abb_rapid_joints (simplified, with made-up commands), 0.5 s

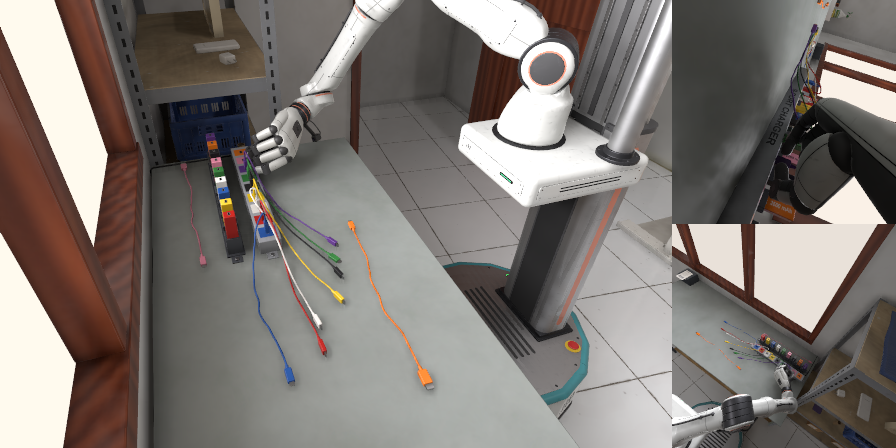R joints 41 57 90 -66 -81 -19, 726 -257 46, 93 -4 -37, 4 100 -1, 7, tips 24 46 156, 25 84 158, 9 64 90, -14 61 80, -31 59 72. Torso joints 566. Base. Camera 825 821 651, -25 -76 -61, -95 31 0
MoveAbsJ [41.4,57.3,90.2,-66.5,-81.2,-19.4], v10, fine, tool0;
g_MoveTo 6.7;
Set_thumb [24.0,45.7,156.2];
Set_index [25.2,83.5,157.5];
Set_middle [9.4,64.0,89.8];
Set_ring [-14.2,60.7,79.7];
Set_little [-31.0,58.9,72.3];
Set_torso [565.6];
Set_base [0.0,0.0,0.0];

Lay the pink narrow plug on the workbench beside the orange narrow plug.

MoveAbsJ [41.7,56.8,91.0,-66.5,-81.4,-19.7], v10, fine, tool0;
g_MoveTo 5.6;
Set_thumb [23.9,46.3,155.2];
Set_index [25.0,86.6,156.6];
Set_middle [8.8,61.7,103.2];
Set_ring [-14.0,57.4,92.7];
Set_little [-30.2,55.5,83.1];
